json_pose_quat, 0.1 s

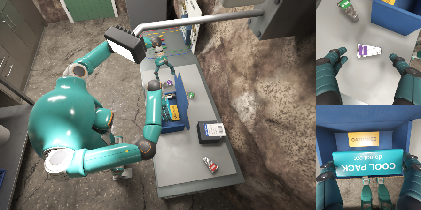R 485 60 125, 24 -3 -97, 1 -100 3, 126, tips 0 -83 140, 12 82 142, -12 83 141. L 534 338 99, 18 -49 -85, -94 -34 0, 101, tips 0 60 146, 12 -58 147, -12 -59 147. Base. Camera 392 -425 1005, 5 51 -86, 99 -15 -3
{"right": {"position": [0.485, 0.060, 0.125], "rotation": [0.014, 0.993, 0.008, 0.119], "gripper": 0.126, "thumb": [0.000, -0.083, 0.140], "index": [0.012, 0.082, 0.142], "middle": [-0.012, 0.083, 0.141]}, "left": {"position": [0.534, 0.338, 0.099], "rotation": [0.155, 0.789, -0.551, 0.223], "gripper": 0.101, "thumb": [0.000, 0.060, 0.146], "index": [0.012, -0.058, 0.147], "middle": [-0.012, -0.059, 0.147]}, "base": [0.000, 0.000, 0.000]}

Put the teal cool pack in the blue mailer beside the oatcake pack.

{"right": {"position": [0.486, 0.068, 0.123], "rotation": [0.010, 0.992, 0.006, 0.124], "thumb": [0.000, -0.072, 0.145], "index": [0.012, 0.073, 0.146], "middle": [-0.012, 0.075, 0.145]}, "left": {"gripper": 0.102, "thumb": [0.000, 0.059, 0.146], "index": [0.012, -0.059, 0.147]}}
